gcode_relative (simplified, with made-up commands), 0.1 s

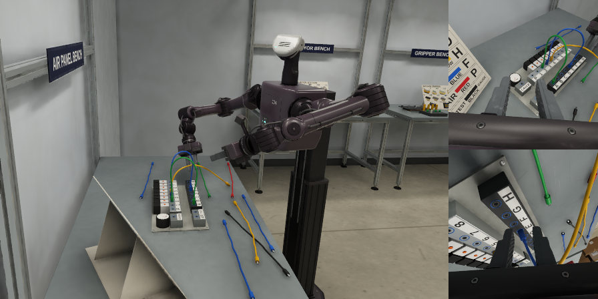R 417 -204 112, 4 61 -79, -85 44 30, 24. L 498 310 346, 44 -76 -47, -87 -50 0, 33. Base. Camera 947 1416 742, -37 -88 -30, -93 38 5

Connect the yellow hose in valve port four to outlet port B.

T1 G91 G1 X-22.2 Y-6.0 Z-1.3 A-2.7 B5.4 C-4.6 S32.9
